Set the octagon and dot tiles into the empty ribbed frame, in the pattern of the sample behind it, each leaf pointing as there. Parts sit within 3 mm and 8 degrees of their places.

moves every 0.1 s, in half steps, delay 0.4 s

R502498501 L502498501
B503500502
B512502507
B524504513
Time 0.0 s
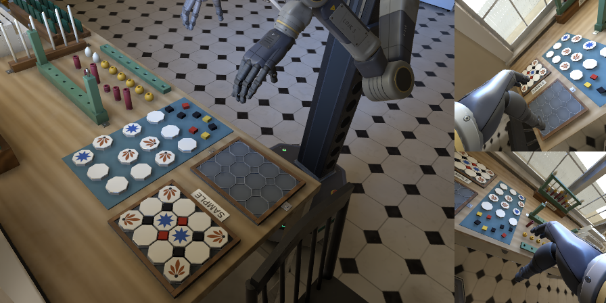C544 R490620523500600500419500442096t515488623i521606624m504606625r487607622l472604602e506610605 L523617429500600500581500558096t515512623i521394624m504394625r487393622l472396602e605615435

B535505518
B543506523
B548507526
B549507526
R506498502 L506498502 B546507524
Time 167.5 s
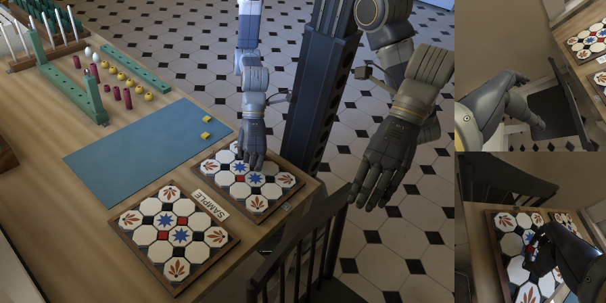C544 R528678421500600500499500400008t518530607i518562608m507545563r490543556l478542551e525654520 L574627364500600500556500583096t515512623i521394624m504394625r487393622l472396602e624636418

R497512503512498473500
R497514503515498467500
R499512501513498469500
R499508501508498480500
R499504501504500490500
R500502503501500496500t499506497i502492496
R500502503
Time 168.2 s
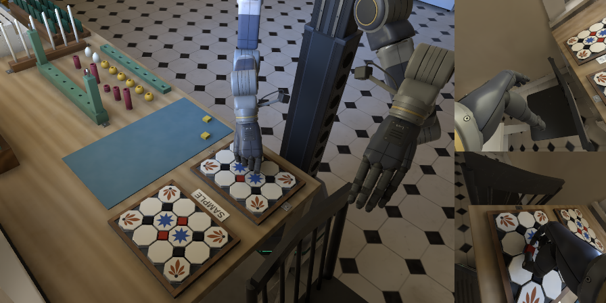C544 R529680422513599506500506400008t518530607i518562608m507545563r490543556l478542551e524653517 L574627364500600500556500583096t515512623i521394624m504394625r487393622l472396602e624636418

R499502501
R497500500
R496500499
Rt500505497i501494497
R497500500t500502499i500498499
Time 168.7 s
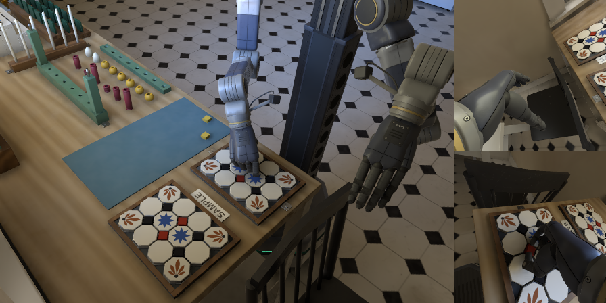C544 R529681422527596512503512401008t517530607i518562608m507545563r490543556l478542551e524652515 L574627364500600500556500583096t515512623i521394624m504394625r487393622l472396602e624636418

Rt500499500i500501500
Rt500498500i500503500
Rt499496500i499504500
Rt499495500i499506501
Rt499495500i498510501m500499505r500498504l501498503
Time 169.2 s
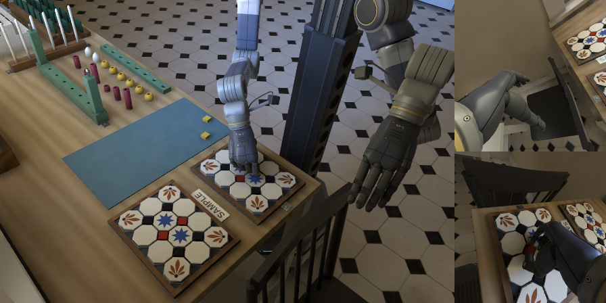C544 R528682421527596512503512401008t517530608i519561608m507545563r490543556l478542551e524652514 L574627364500600500556500583096t515512623i521394624m504394625r487393622l472396602e624636418

Rt500497499i498510500m500498507l500499503
Ri498508500m500498508r500498507l501498505
Ri498505500m499500506r500500504
R500500503499500501500i499503501r500500502l500500502
R502496504493500516500i499502501m500501502r500500502l500500502
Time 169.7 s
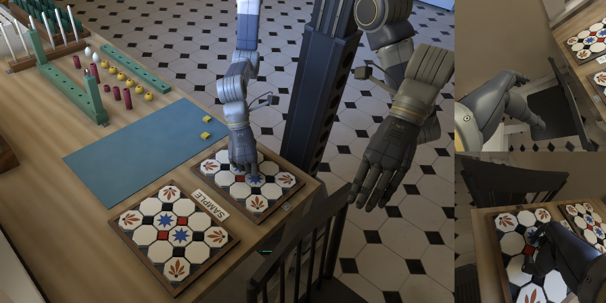C544 R528682421527596512502512401016t516524607i518566607m507545564r490543556l478541552e524652514 L574627364500600500556500583096t515512623i521394624m504394625r487393622l472396602e624636418

R506490506486500529500i499501501r500500502
R509482505484500534500i500498500m500500501r500500502
R506476506485500533500t499495500i499503500r500500502l501500501
R503470506491500521500t498488507i498511510l501500501
R496462504t499484515i499516518
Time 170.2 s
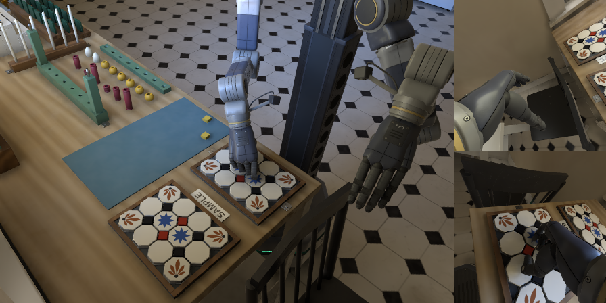C544 R528681421525596511502511401021t517523607i516574607m506544573r490541562l478540557e524653515 L574627364500600500556500583096t515512623i521394624m504394625r487393622l472396602e624636418

R472448512500504500500t499477516i500524514r500499501l500500501
R447442524500510500500t499478509i501519505
R427458535500512500500t502484502i501512499
R412478543500514500500t500493500i500504499
R402492544500514500500t500496499
